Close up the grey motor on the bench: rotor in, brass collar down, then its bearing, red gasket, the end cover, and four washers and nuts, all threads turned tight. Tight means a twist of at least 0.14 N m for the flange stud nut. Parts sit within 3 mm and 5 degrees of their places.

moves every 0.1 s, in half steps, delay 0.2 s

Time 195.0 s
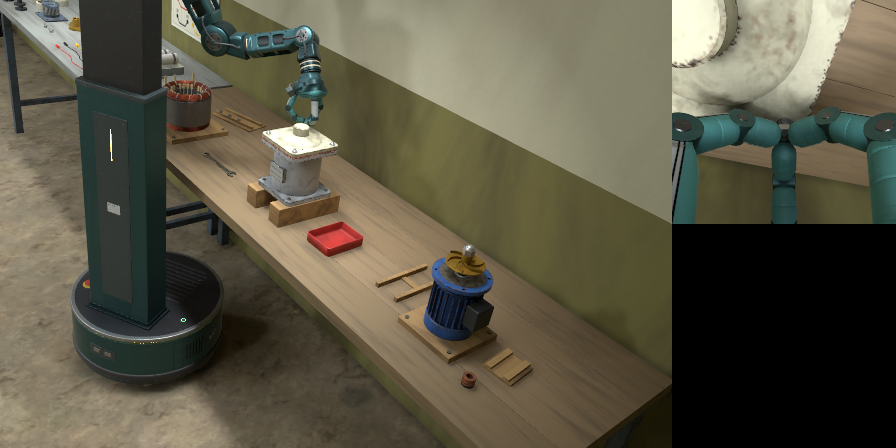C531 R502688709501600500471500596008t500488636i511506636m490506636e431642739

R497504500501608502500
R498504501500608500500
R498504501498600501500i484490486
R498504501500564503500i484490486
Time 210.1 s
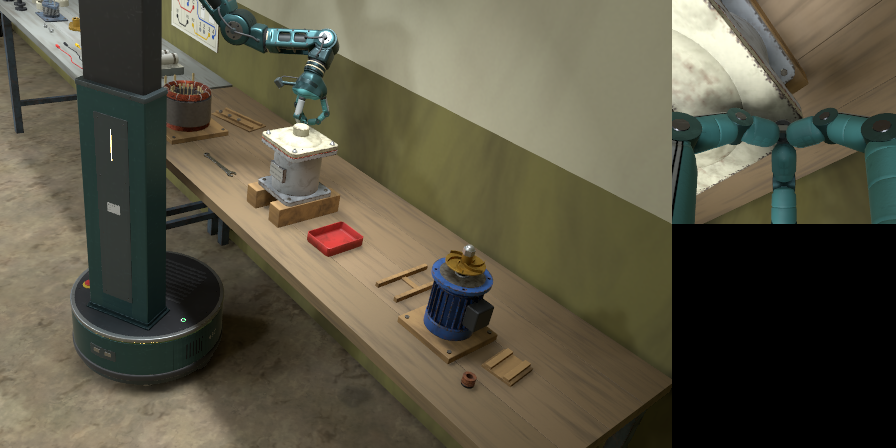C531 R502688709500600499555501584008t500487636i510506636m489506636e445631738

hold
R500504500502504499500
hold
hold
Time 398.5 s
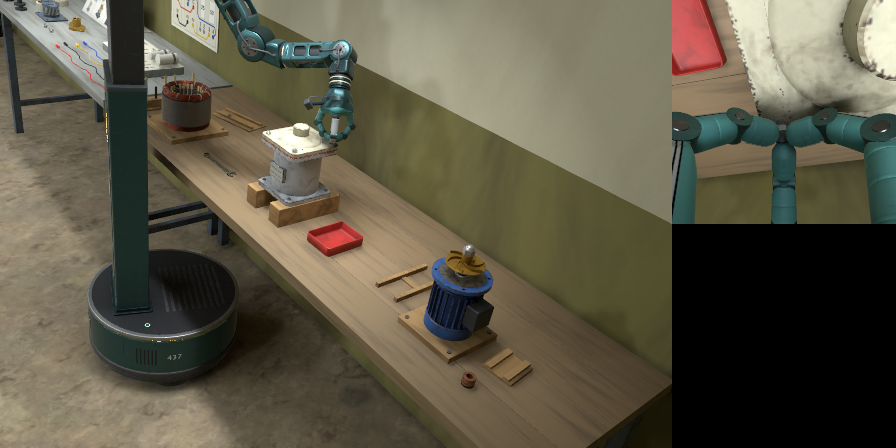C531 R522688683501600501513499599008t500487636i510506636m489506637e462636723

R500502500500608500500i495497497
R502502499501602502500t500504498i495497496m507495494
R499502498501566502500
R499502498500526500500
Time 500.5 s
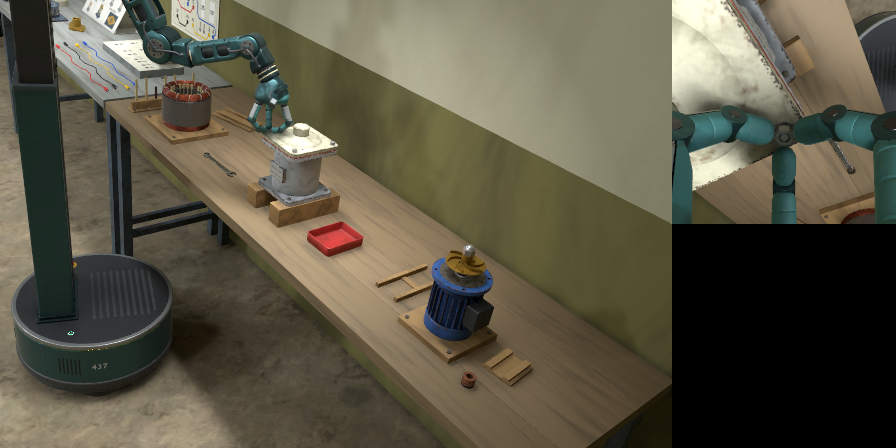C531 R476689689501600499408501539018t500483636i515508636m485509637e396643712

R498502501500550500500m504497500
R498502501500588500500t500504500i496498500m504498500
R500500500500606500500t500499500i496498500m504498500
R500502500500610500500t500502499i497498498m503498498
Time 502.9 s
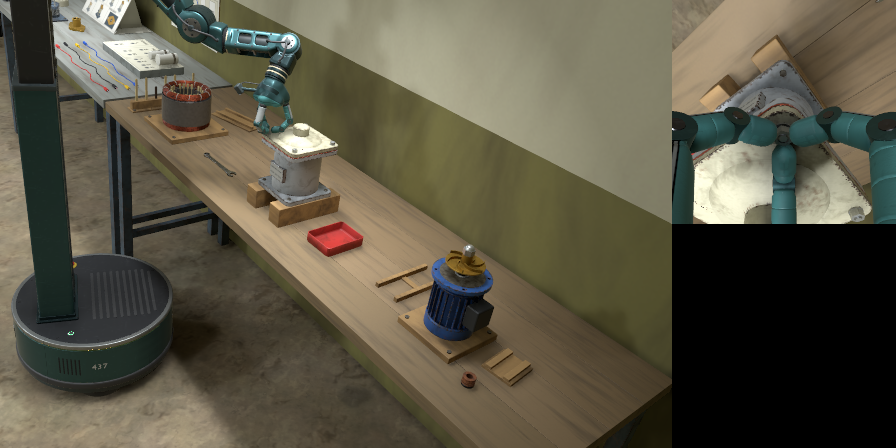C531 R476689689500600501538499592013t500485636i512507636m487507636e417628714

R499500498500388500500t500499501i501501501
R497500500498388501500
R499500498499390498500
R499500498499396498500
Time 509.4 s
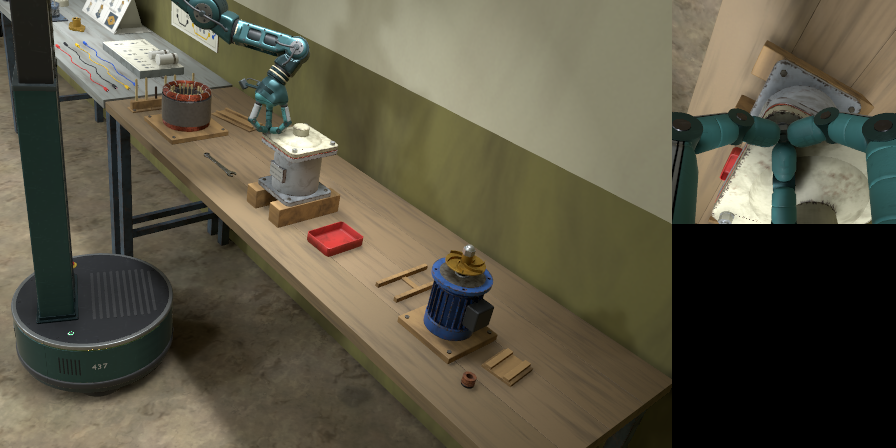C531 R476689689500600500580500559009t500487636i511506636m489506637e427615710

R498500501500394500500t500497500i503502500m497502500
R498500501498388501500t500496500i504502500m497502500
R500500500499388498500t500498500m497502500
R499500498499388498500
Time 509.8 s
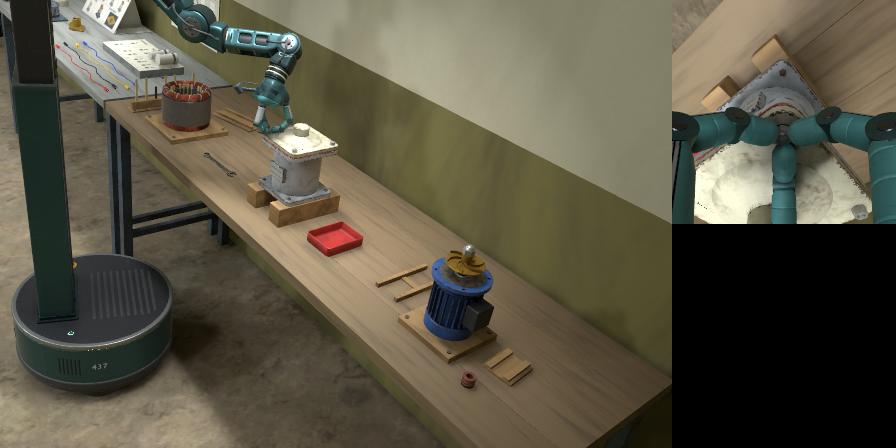C531 R476689689500600501541499591013t500485636i512507636m487507637e418627714

R499500498499390498500m499500500
R499500498499390498500
R499500498499390498500
R499500498499392498500
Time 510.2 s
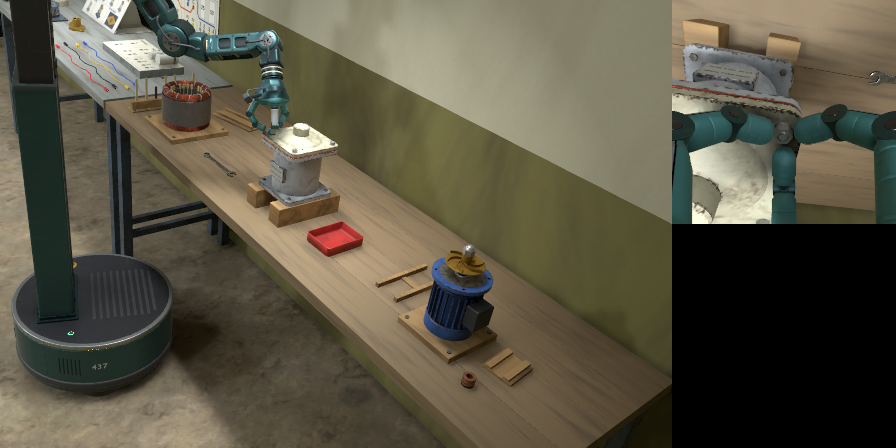C531 R476689689500600501460500592018t500483636i515509636m485509637e404639715

R499500498499426498500
R502500499499470498500
hold
hold
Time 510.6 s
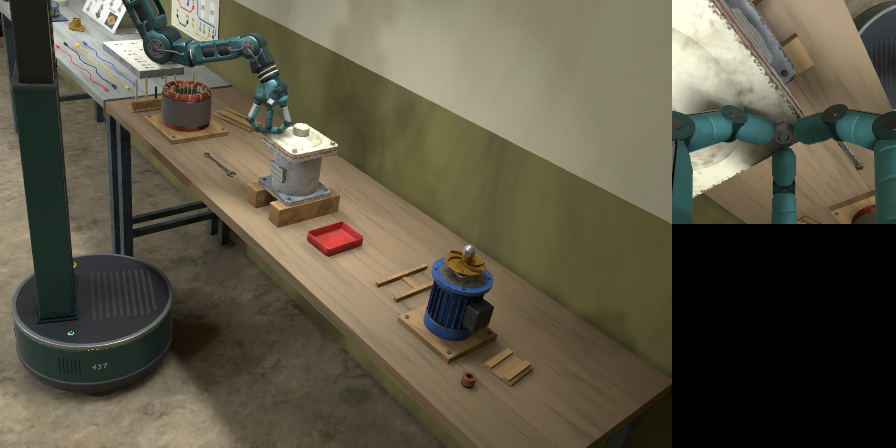C531 R476689689501600500409501542018t500483636i515509636m485509637e396643712

R497500500501502502500t500501500i499499500m502499499
R497500500501512502500t500505500i496498500m505497499
R500500500501550502500
R500500500500588500500t500504500i496498500m504498500
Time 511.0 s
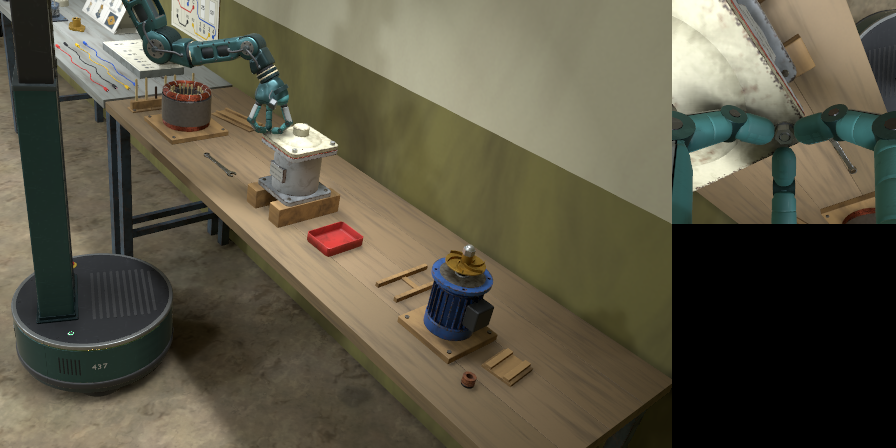C531 R476689689501600500408501540018t500483636i515509636m485509637e396643712

R500500503500606500500t500499500i496498500m504498500
R500502503500610500500t500498500i496498500m499500500
R500502500500612500500t500502499i497499498m503498498
R502502499500612500500t500505498i497498497m504498497
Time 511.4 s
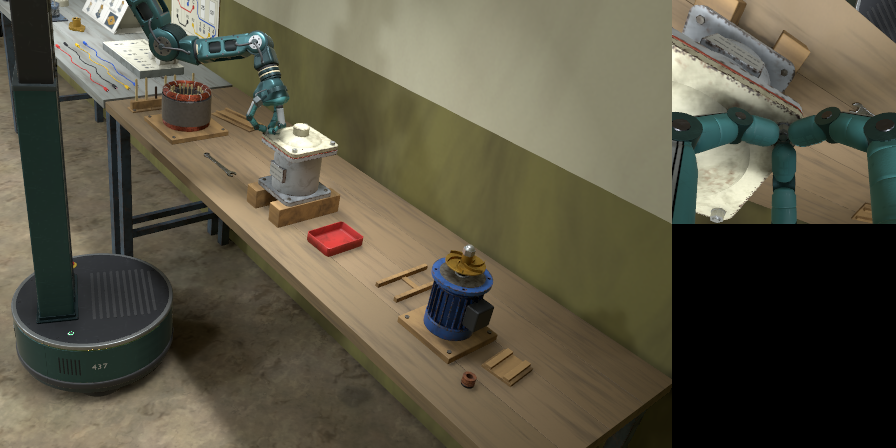C531 R476689689501600501443500582010t500486637i511506637m489506637e401641714

R503500498501610502500
R502502499501610502500
R502502499500608500500m504497497
R502502499500602500500i496498497m505497497
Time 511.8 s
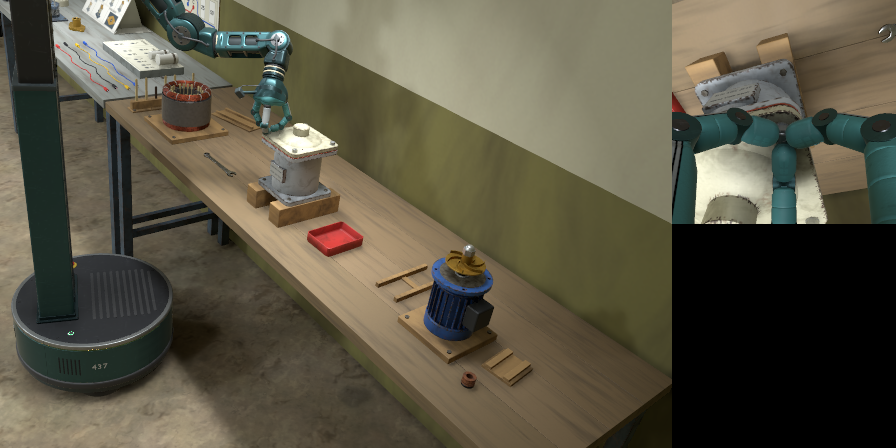C531 R476689689501600500523499597008t500487636i510506636m489506636e414631715

R499502498501566502500t500504498m506496496
R499500498501526502500i495497496
Rt500505497i494496495m507495495
hold
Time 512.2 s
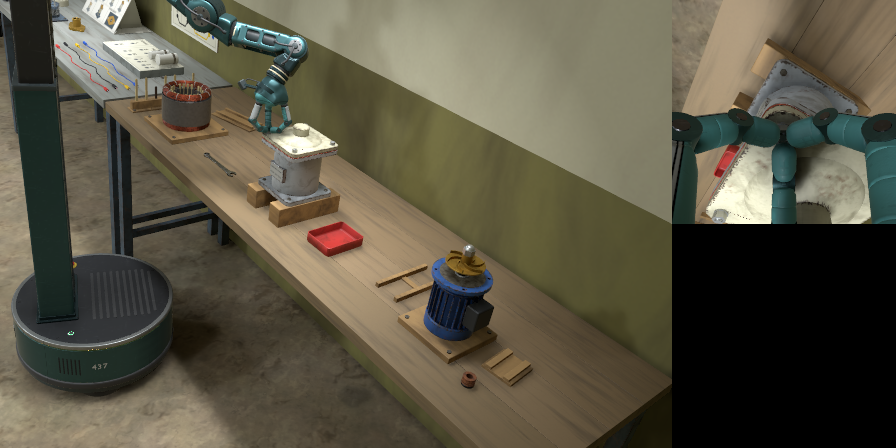C531 R476689689501600500577500563008t500487636i510506636m489506636e426616710

Rm507496495
R499502498502496499500t500502499i498499498m503498498
R499502498500490500500t500499500i501500500m499500500
R500502500500454500500t500498500i501501500m499501500
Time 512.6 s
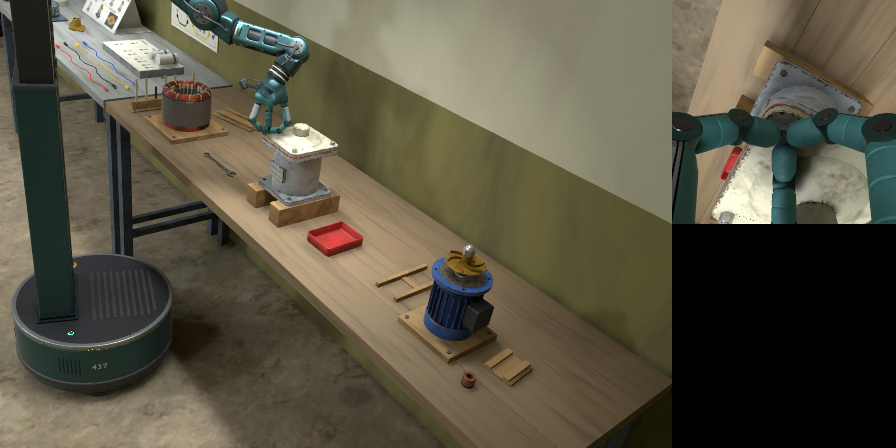C531 R476689689500600500581500559008t500488636i510506636m489506636e427615710

R500502500502414499500t500497500i502501500m498501500
R498500501499394498500t500497500i502501500m497502500
R498500501499388498500t500497500i503501500
R498500501499388498500m498501500
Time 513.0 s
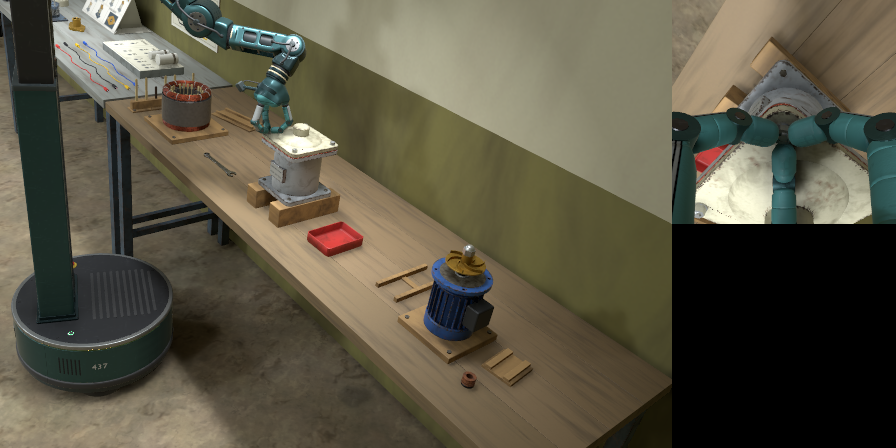C531 R476689689500600501557499582011t500486636i512507636m488507636e421623713

R499500498499388498500i502501500
R499500498499388498500
R500500500498390501500
R499500498498390501500
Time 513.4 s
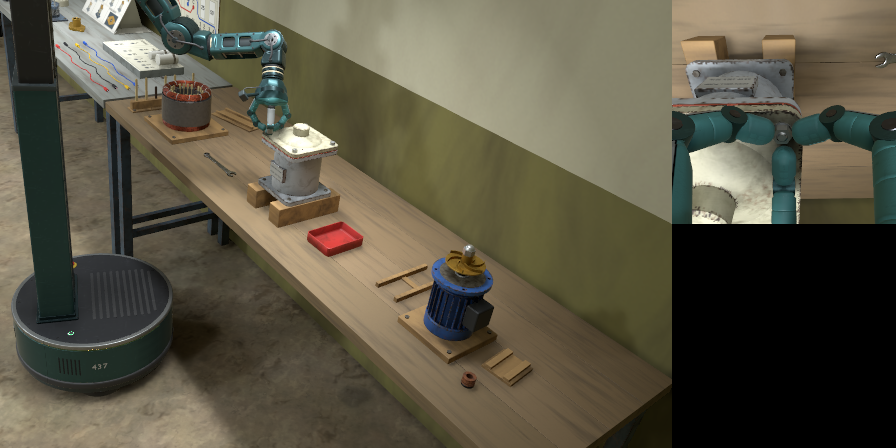C531 R476689689500600501477499597017t500483636i514508636m486508636e406637715

R499500498499394498500
R499500498500432497500
R502500499499474498500
hold
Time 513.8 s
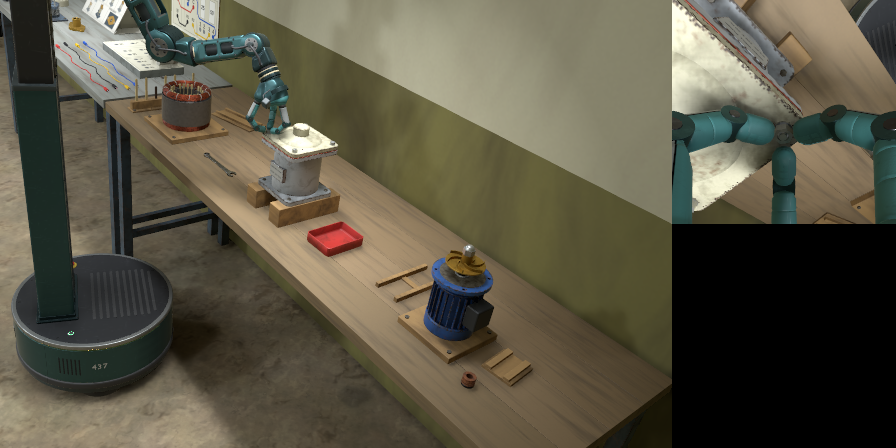C531 R476689689500600500413500550017t500483636i515508636m486508636e397643713

hold
R498500501501502502500t500502500i498499500m502499500
R497500500501512502500t500505500i496498500m504498500
R497500500500550500500
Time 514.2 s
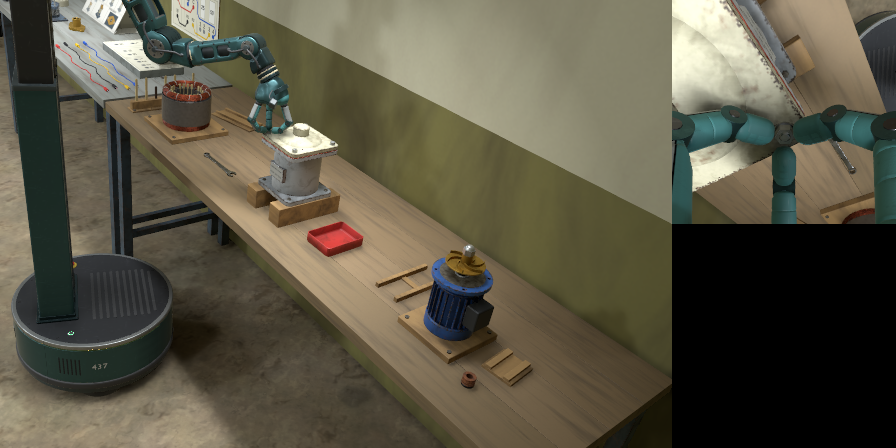C531 R476689689501600499408501540017t500483636i515508636m486508636e396643712

R500502500500590500500t500504500i496498500m504498500
R501502502500608500500t500499500i496498500m504498500
R501502502500604500500i496498500m501500500
R500502500500566500500t500504497i494497495m506496495
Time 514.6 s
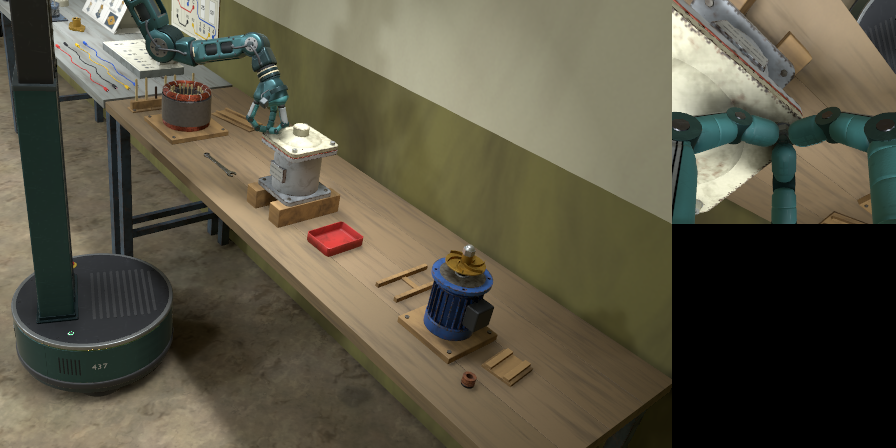C531 R476689689500600500428500569010t500487636i511506636m489507637e399642714

R502500499500524500500t500509494i489494490m512493490
R502500499500504500500t500513491i484491485m517490485
Rt500511493i486492488m515491487
Rt500508494i489494491m512493490
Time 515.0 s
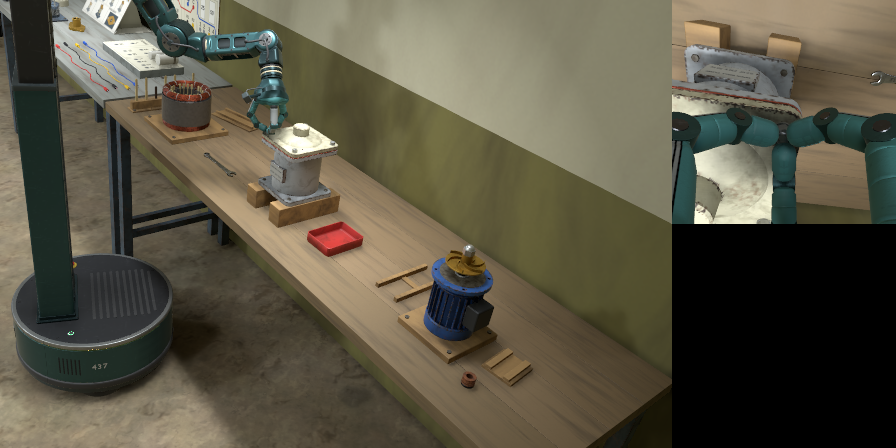C531 R476689689501600500470500595009t500487636i510506636m489506637e405638715

R500500500500498500500t500503498i496498497m504497497
R500500500500496500500t500499500i501500500m499500500
Rt500498500i501501500m499501500
Rt500497500i502501500m498501500
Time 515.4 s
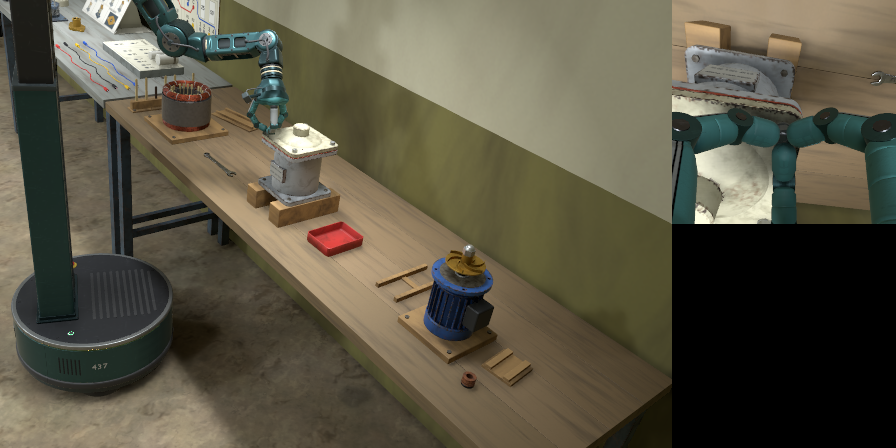C531 R476689689501600500470500595009t500487636i510506636m489506637e405638715

Rt500496500i503502500m497502500
Rt500498500i504502500m497502500
hold
Rt500497500i504503500m496502499
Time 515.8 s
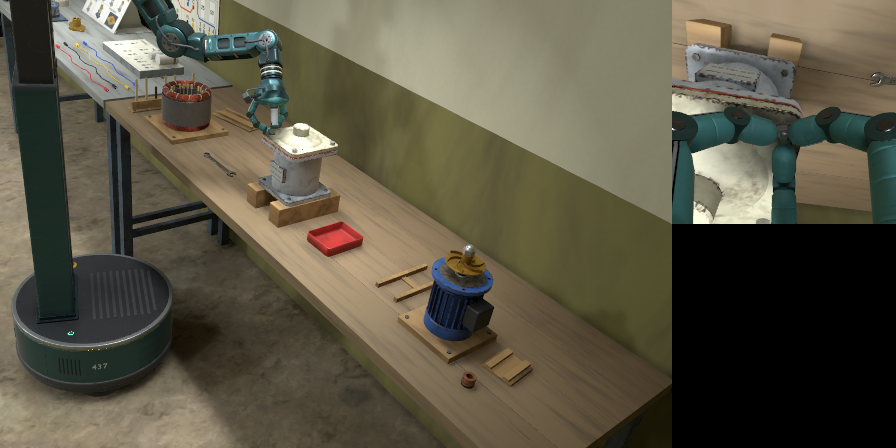C531 R476689689501600500469500595013t500484636i512507636m487507637e405639715

hold
Rm498501500
hold
R500498500500502500500
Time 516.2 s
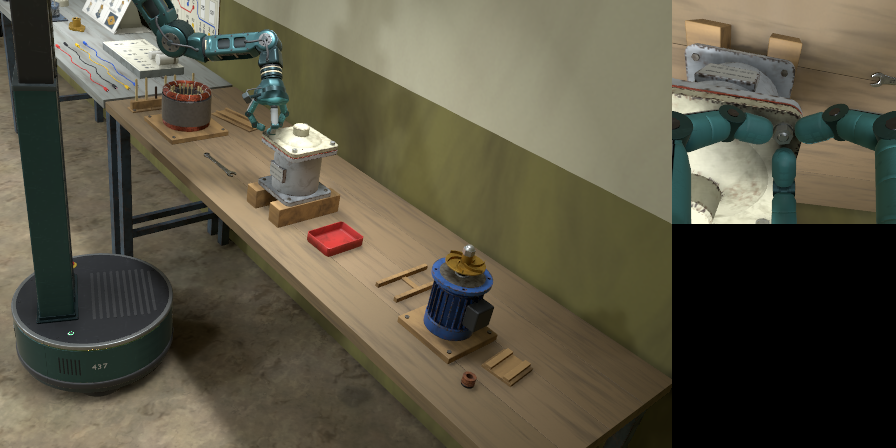C531 R476689689501600500469500595021t500481636i516509636m484509636e405639715

R500492500500506500500t500499501
R500484500501512502500
R501476502501518502500
R501474502500520500500
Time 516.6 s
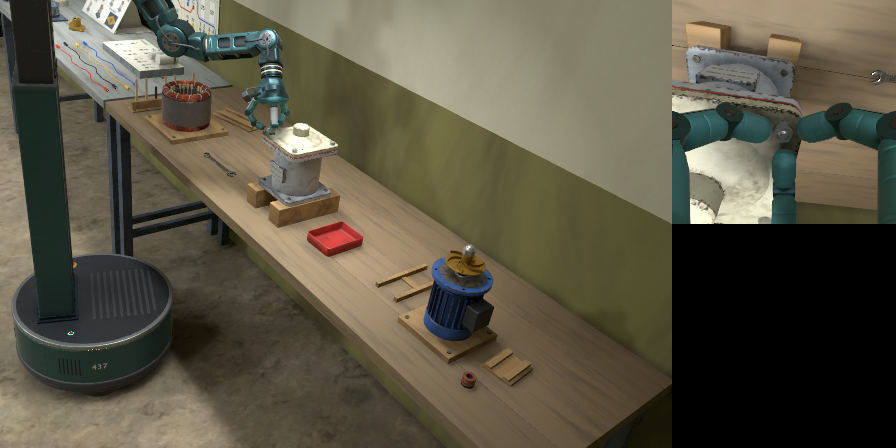C531 R476688689501600500471500596023t500480636i517510636m483510637e405638715

R500476500498520501500
R500482500498514501500
R500488500500508500500
hold
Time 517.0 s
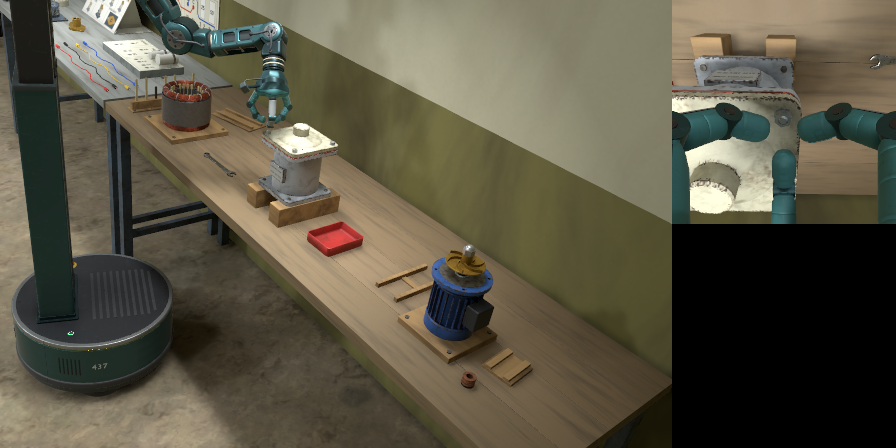C531 R476682689500600500486500599024t500479637i517510636m483510637e408636715

R500498497500502500500
R500500500
hold
hold
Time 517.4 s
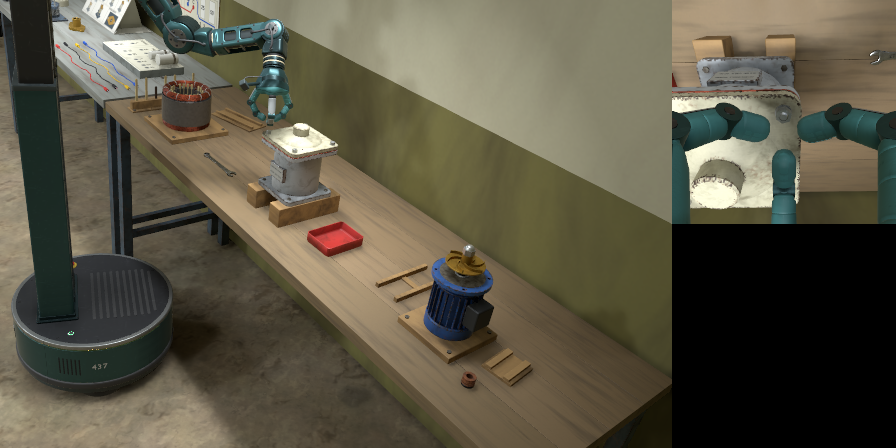C531 R476682689500600500489500599024t500479637i517510636m483510637e409635715

hold
R502490509504504495500t500495500i505503500m495503500
R501478522507510490500
R495472539511518481500
R489474554515526473500
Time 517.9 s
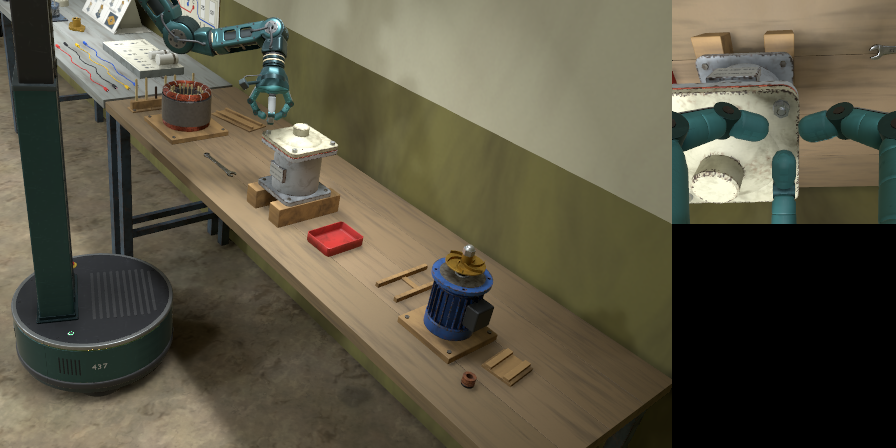C531 R476680690503600501491499600028t500477637i519511636m481511637e409635715

R476488561518536471500
R466504561520542470500
R461518555521544471500
R461526550522544473500
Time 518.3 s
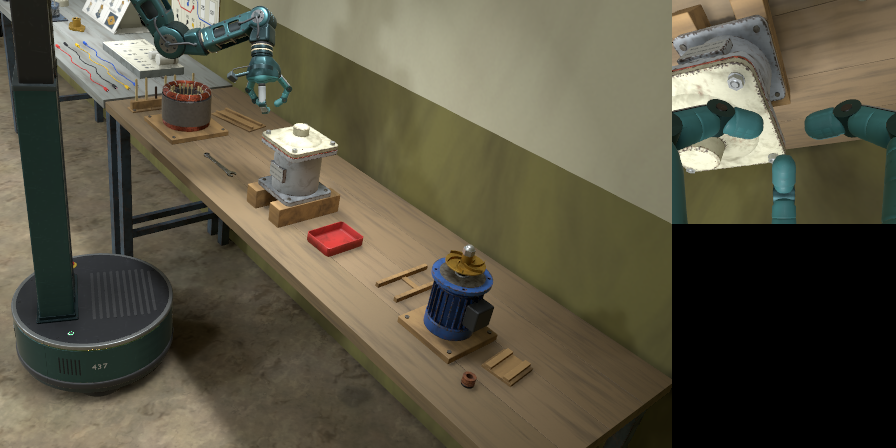C531 R473676702524597509512487598035t500474637i522513636m478513637e402641718

R460532546523546477500
R459534545525548480500
R459536542528548484500
R460538540527548486500
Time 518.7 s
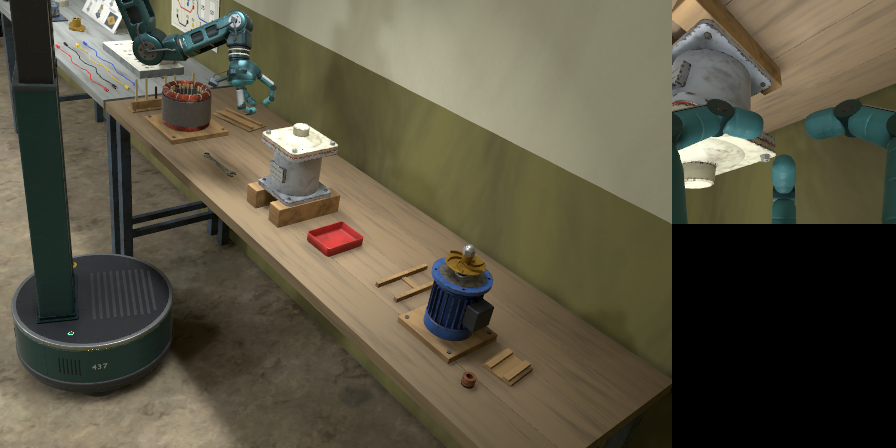C531 R465682713546588512540467586035t500474637i522513636m478513637e386649722

R461538538528548491500
R459540539529548495500
R457542536530548500500
R454542535531548504500
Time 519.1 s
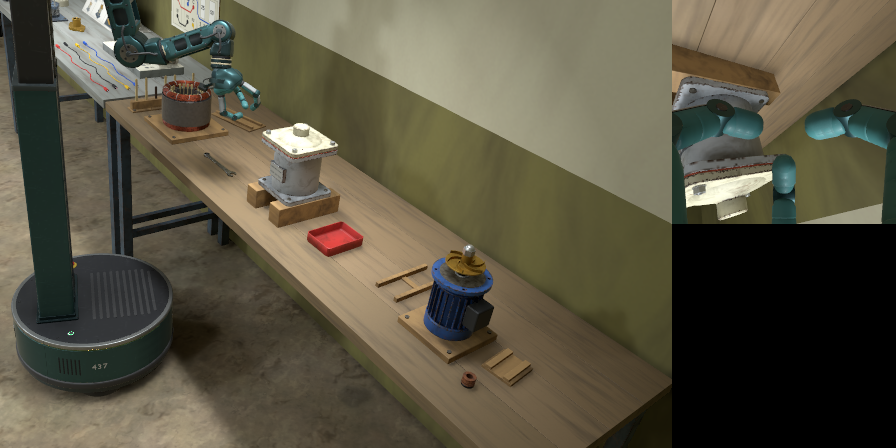C531 R456690722558581511563448558035t500474637i522513636m478513637e372653723

R451542535529548508500
R448544535527548512500
R446544534526548518500
R442544532526548520500
